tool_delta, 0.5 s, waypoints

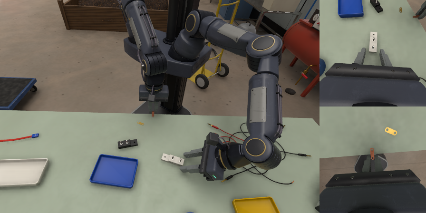R -1 515 499, 0 100 0, -100 0 -2, 10. L 112 503 260, -67 70 23, 33 0 95, 42. Camera 525, 4 70 71, 100 -5 0

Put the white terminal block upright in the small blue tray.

R500500500501500501498 L500500507500500500460
